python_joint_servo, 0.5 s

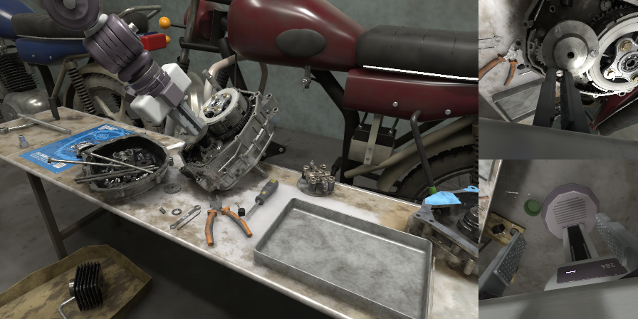R joints 138 4 -85 115 -72 47 -149, 306 44 493, 0 0 -100, 0 -100 0, 104. L joints 57 102 -99 103 -11 -7 26, 377 612 152, 59 10 -80, 68 47 56, 9. Torso joints 528. Camera 288 14 406, 25 85 -47, 96 -29 0
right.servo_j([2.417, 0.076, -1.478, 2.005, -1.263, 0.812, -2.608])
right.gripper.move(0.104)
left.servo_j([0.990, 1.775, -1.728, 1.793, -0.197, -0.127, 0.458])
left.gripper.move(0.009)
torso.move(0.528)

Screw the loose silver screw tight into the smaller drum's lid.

left.servo_j([0.876, 1.776, -1.678, 1.799, -0.128, -0.131, -0.377])
left.gripper.move(0.024)
